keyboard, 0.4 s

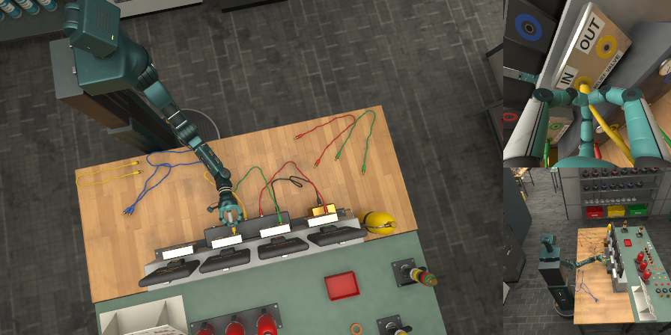R -83 1324 -88, 20 33 -92, -8 95 32, 0, tips 0 -4 134, 7 4 135, -7 4 135. Base. Camera 1482, 0 99 14, 100 0 0

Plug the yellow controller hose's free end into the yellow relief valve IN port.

> d1 f1 s4 z29 thumb 0 4 -5 index -4 -2 -9 middle 4 -3 -9
